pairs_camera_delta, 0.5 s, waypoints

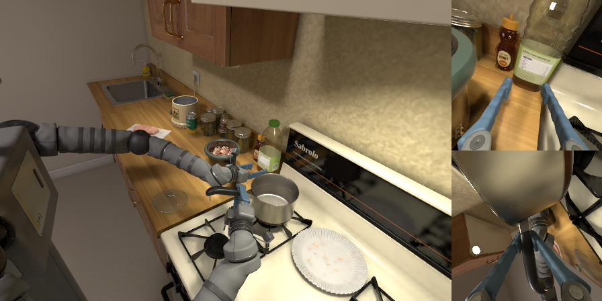R 47 135 803, 3 -49 87, -32 82 47, 10. L 140 86 1078, 70 -6 71, 69 29 -66, 68. Camera 704, 2 -84 -55

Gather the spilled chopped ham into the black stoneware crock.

R: position x=+0 y=-1 z=-1 rotation rx=+0.1 ry=+0.4 rz=-0.7 grip=-10 | L: position x=-23 y=+2 z=+31 rotation rx=+2.5 ry=-13.2 rz=+0.4 grip=-42
